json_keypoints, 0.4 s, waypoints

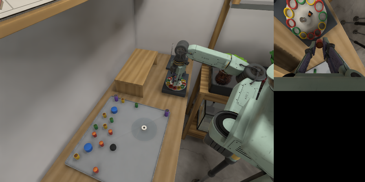R 596 -262 125, 0 1 -100, -95 31 0, 20. Base. Camera 295 427 762, 49 -51 -71, -74 -67 -3
{"arm": {"points": [596.1, -263.0, 244.9, 615.1, -268.5, 124.9, 577.0, -256.0, 125.0]}, "base": [0.0, 0.0, 0.000]}

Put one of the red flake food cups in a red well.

{"arm": {"points": [596.4, -286.0, 233.6, 612.4, -292.0, 113.5, 579.2, -279.7, 113.6]}}
